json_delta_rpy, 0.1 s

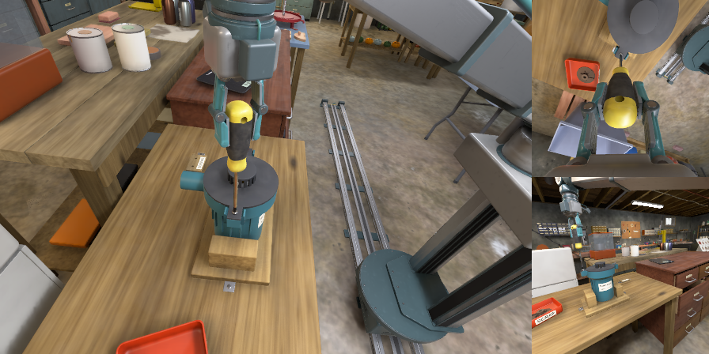R 808 258 404, 0 0 -100, -85 -53 0, 34. Base. Camera 777 561 607, -4 -73 -69, -99 -5 11

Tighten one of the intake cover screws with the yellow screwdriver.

{"arm": {"grip": 0.00}}
